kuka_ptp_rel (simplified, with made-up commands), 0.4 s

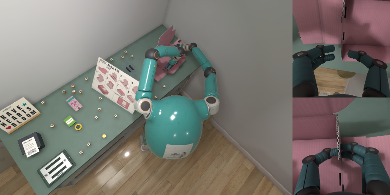R joints 91 41 -58 45 102 -48 52, 770 -124 846, 46 54 -71, 75 -66 -1, 0, tips 0 -10 129, 12 5 129, -12 5 131. L joints 139 24 -114 78 -60 68 28, 522 -42 907, 9 11 -99, 75 -66 0, 28, tips 0 23 130, 12 -22 131, -12 -23 131. Torso joints 412. Base. Camera -311 359 2133, 40 -14 -91, -6 -99 12

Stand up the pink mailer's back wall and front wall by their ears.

R: PTP_REL {A1 0.02, A2 -0.05, A3 0.00, A4 -0.09, A5 0.01, A6 -0.02, A7 -0.04}
L: PTP_REL {A1 1.90, A2 -9.41, A3 -6.55, A4 -0.26, A5 -7.18, A6 0.45, A7 9.51}
